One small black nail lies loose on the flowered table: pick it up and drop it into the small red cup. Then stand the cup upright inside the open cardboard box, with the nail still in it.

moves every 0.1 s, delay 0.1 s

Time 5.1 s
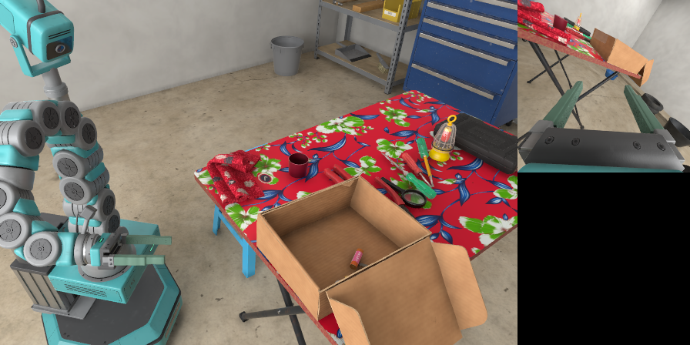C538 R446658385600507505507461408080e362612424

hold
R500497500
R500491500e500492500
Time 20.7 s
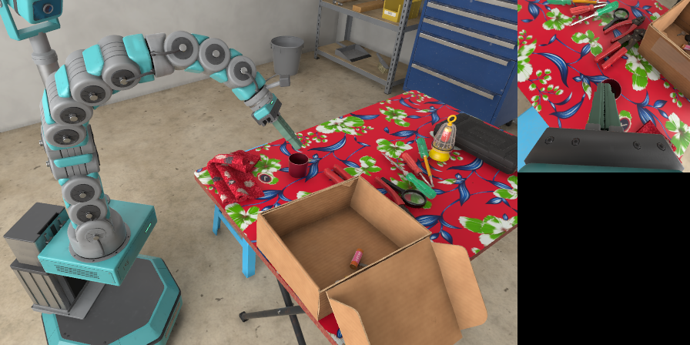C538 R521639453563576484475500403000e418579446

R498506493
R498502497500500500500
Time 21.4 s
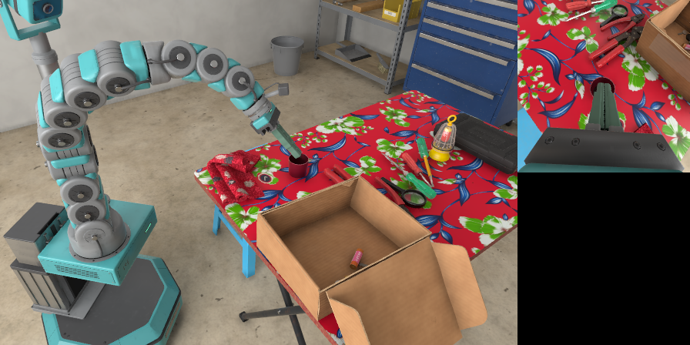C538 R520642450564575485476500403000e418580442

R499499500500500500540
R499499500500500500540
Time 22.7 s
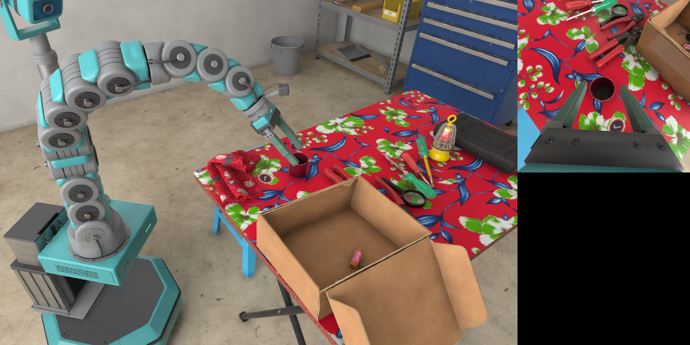C538 R520642450564575484476500403064e418580442

R503510499
R503513500
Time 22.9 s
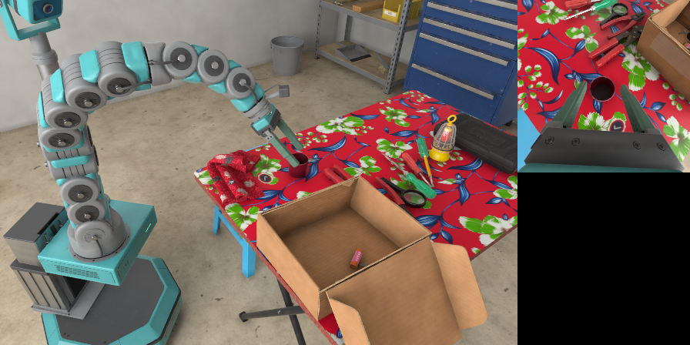C538 R521643450564576484476500403064e418581442

R503512500
R502508499
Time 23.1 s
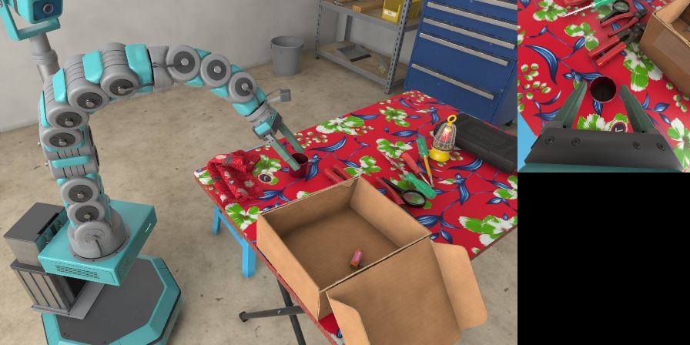C538 R522647450564576484477500403064e420582443

R501504499
R499500499
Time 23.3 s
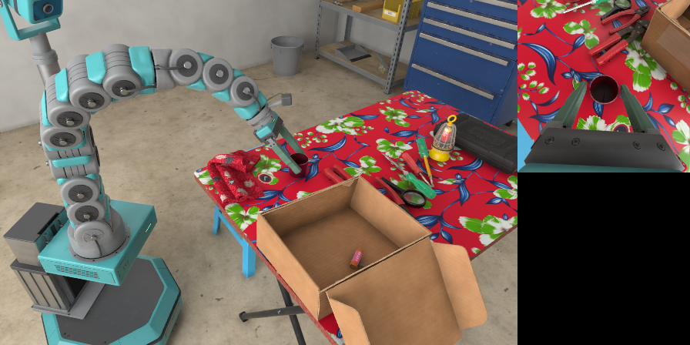C538 R522649450564576484476500403064e421582443

hold
R499498499501500500496
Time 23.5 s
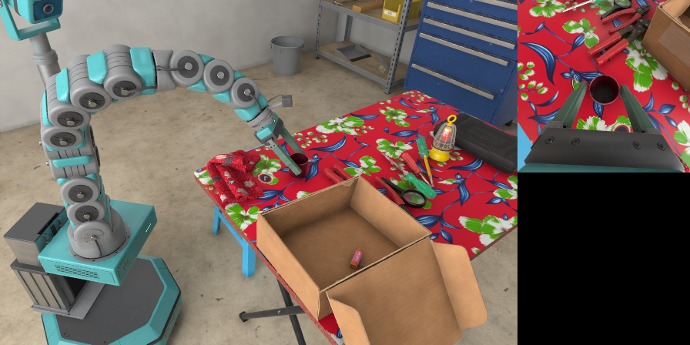C538 R522649450564576484476500403064e421583443

hold
hold
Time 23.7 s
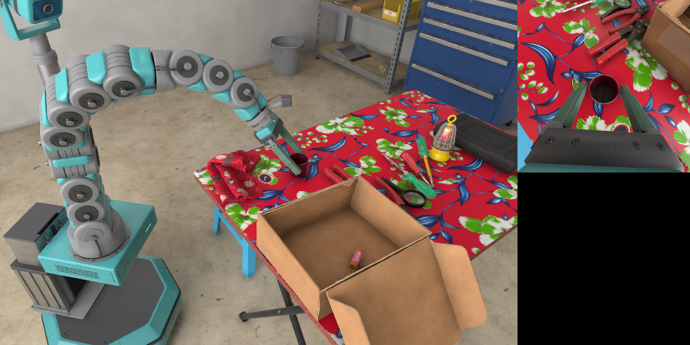C538 R522649450564576485476500403064e421583443

hold
R499499499500500500496
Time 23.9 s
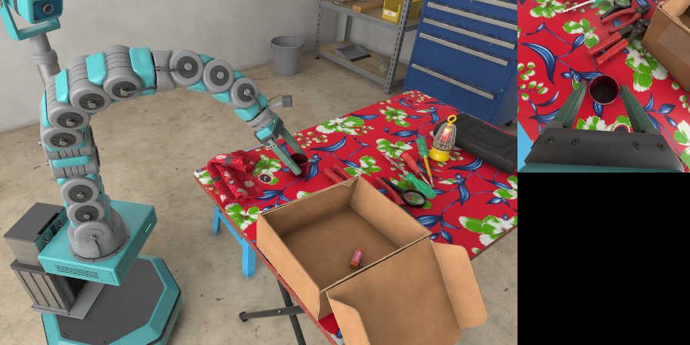C538 R522649450564576485476500403060e421583443

hold
R499499500500500499496
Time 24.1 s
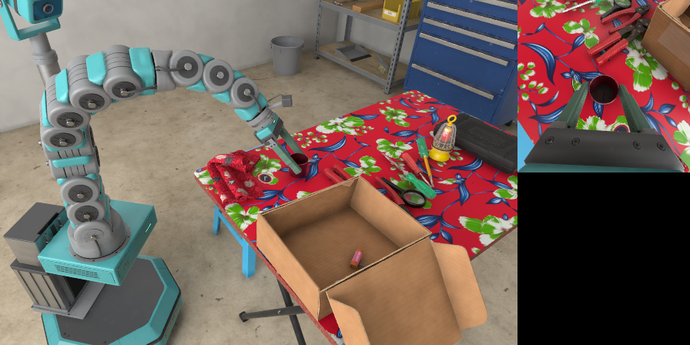C538 R522649450563576485476500403056e421583443

hold
R499499499500500500496
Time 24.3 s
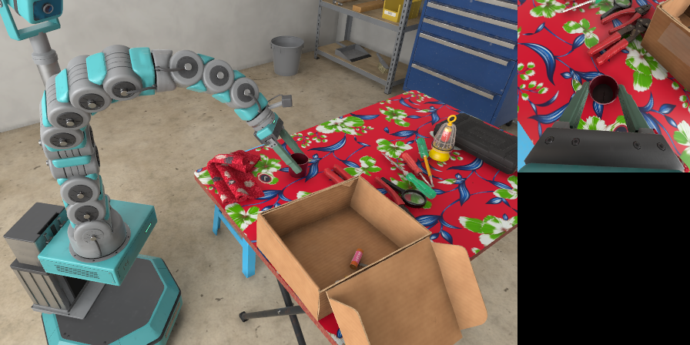C538 R522649450564576485476500403052e420583443

hold
R499499499500500500496
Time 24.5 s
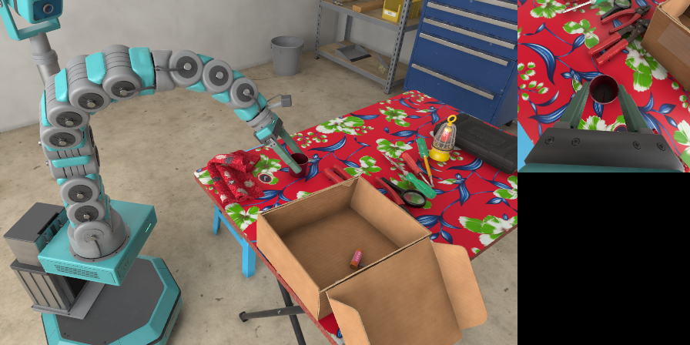C538 R522649450564576485476500403051e420583443

hold
R499497500500500500505
R500493500
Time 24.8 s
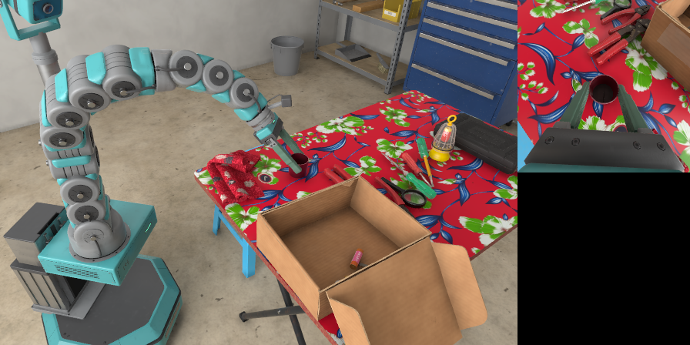C538 R522649450564575485476500403051e420583443

R500488499
R499484499
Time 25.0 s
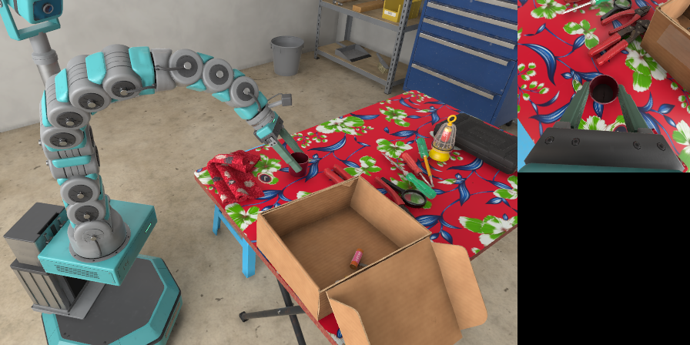C538 R522648450564576485477500403051e420582443

R498481500
R499481500
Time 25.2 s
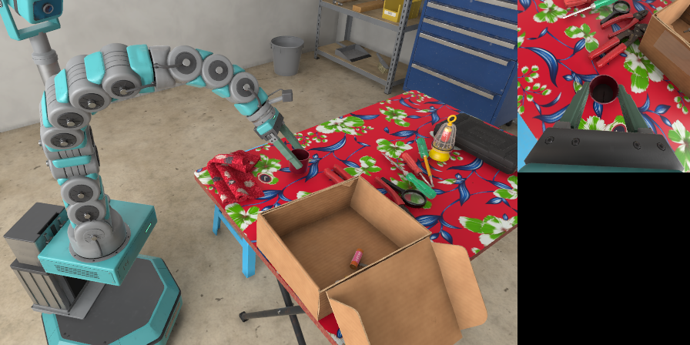C538 R522645449564576485476500403051e420581442

R499486500
hold
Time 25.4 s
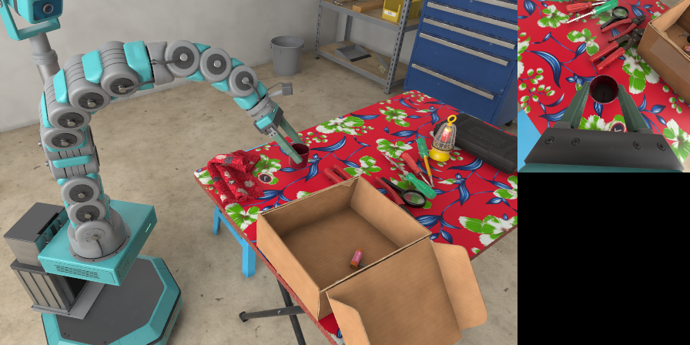C538 R522640450564576485477500403051e419580442

hold
R500499499
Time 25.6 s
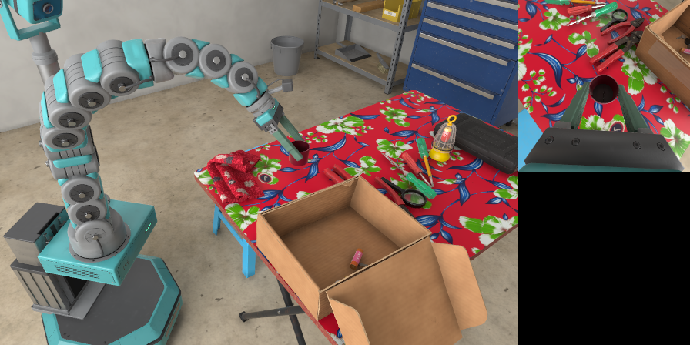C538 R522639450564576485476500403051e419580443

hold
R499496498
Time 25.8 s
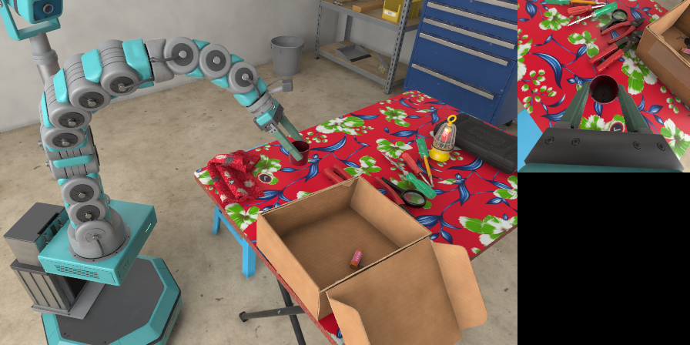C538 R523639450564576485476500403051e420580443

R499492495500501500500
R501486491500504500500
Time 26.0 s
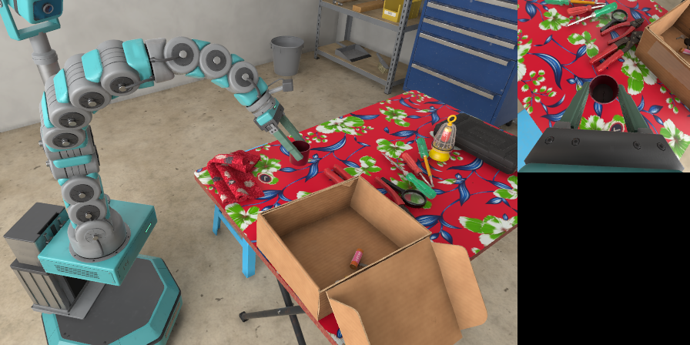C538 R522638449564576485476500403051e419580442

R503481485500508500500
R504478477500512500500
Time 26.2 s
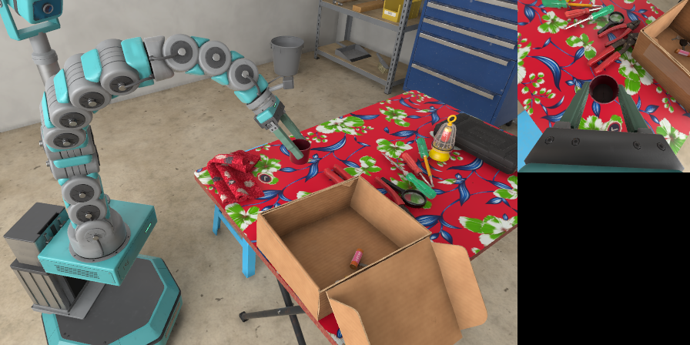C538 R523636448563576483474500403051e420579442

R505476468499516499500
R507479463499518499500
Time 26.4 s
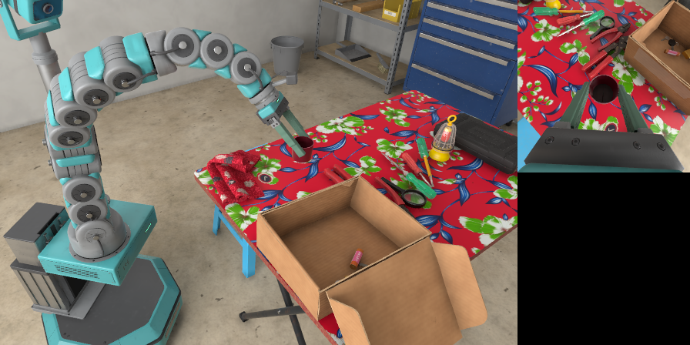C538 R524632443561576478466501406051e421578444

R509483458499519500500
R509487455499520500500
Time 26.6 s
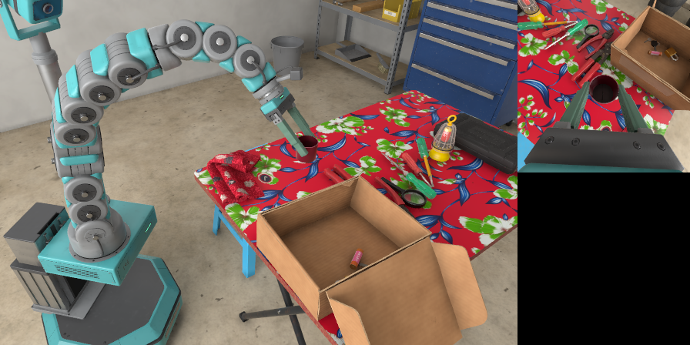C538 R525627435558576470454500411051e424577446

R508490454499520499500
R509493453499519499500
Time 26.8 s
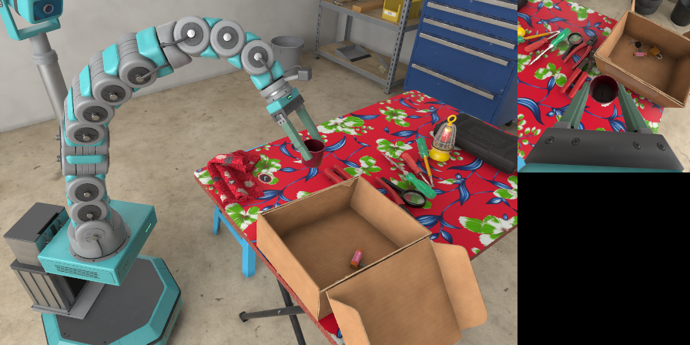C538 R528624423551576460438500421051e433579448

R509496453499519500500
R509498454499519500500
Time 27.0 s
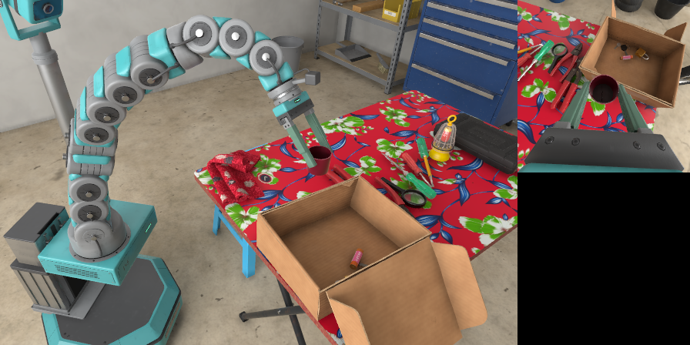C538 R530622416547576455431501428051e437580448

R508500456499519500500
R507501459499516499500
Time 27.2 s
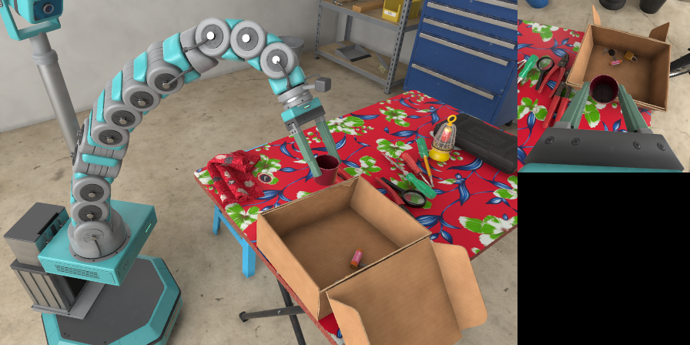C538 R532622406540576449421500438051e445583449

R507504464499512499500
R505504470499507500500
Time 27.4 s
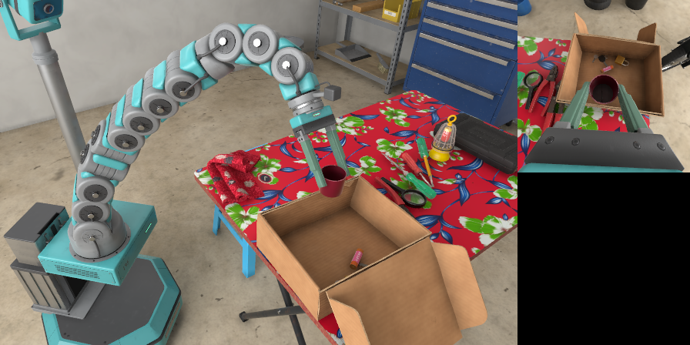C538 R534623395533576444413501450051e458591449

R504505477
R502503485
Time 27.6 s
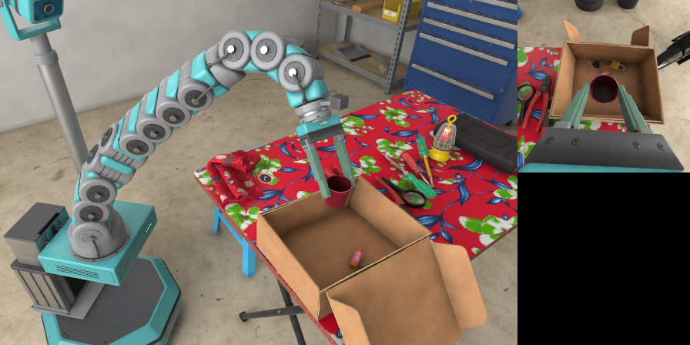C538 R535624391530576442411500454051e460593448

R500500492
hold
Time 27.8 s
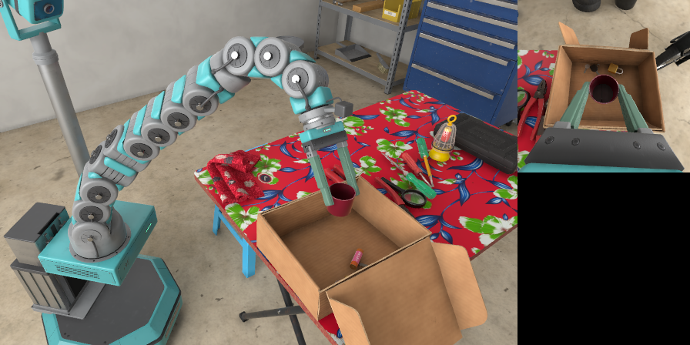C538 R536625387530576442411500454051e462595447

hold
hold
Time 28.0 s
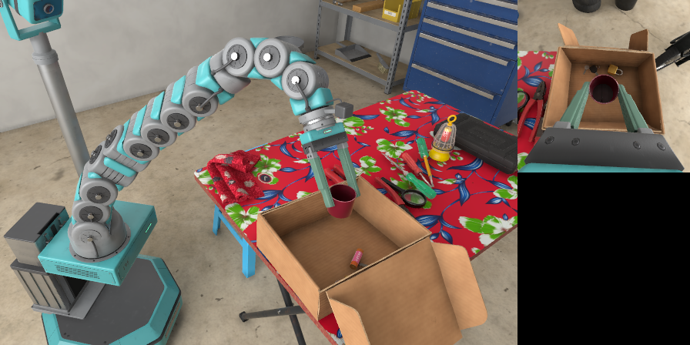C538 R536625387530575442411500454051e462595446

R499502500
R499507500
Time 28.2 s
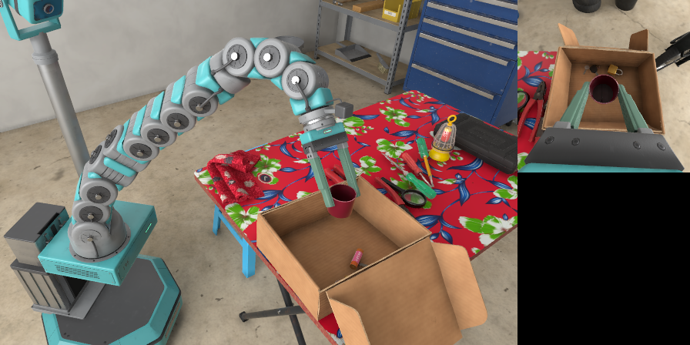C538 R536625387530575442411500454051e462595446

R498513499
R498519499
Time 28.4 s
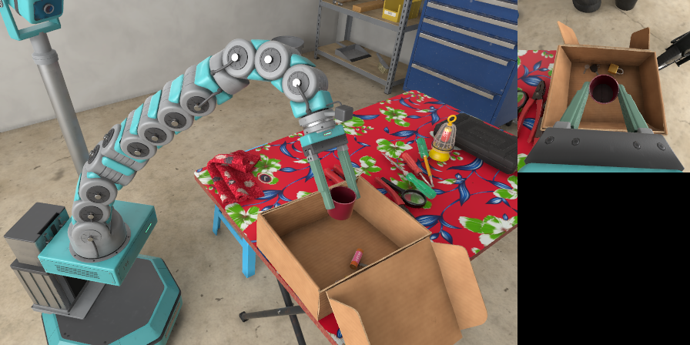C538 R536627387530575442411500454051e461594446

R499524500
R499529501
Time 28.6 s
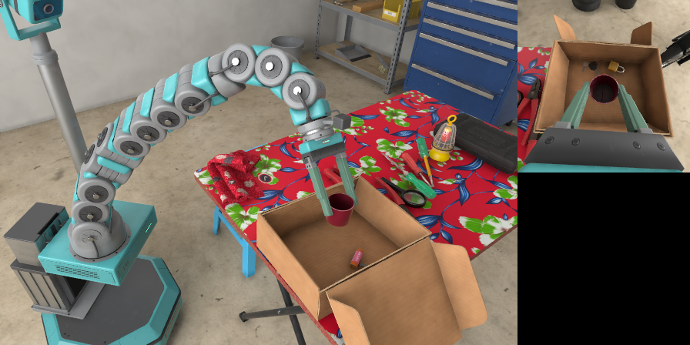C538 R536632387530575441411500454051e458593444

R499528501
R499526500501500500500
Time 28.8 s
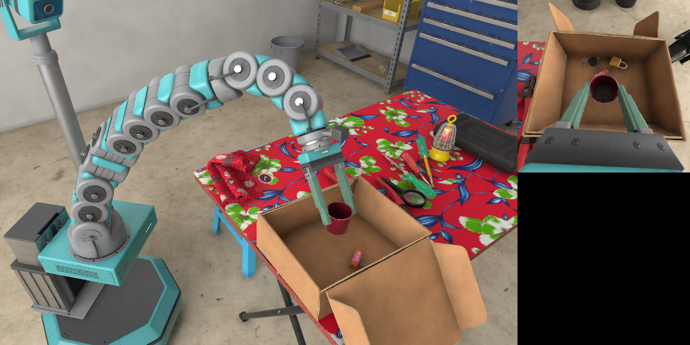C538 R536638387530575441411500454051e456593442

R499521499
R499516500
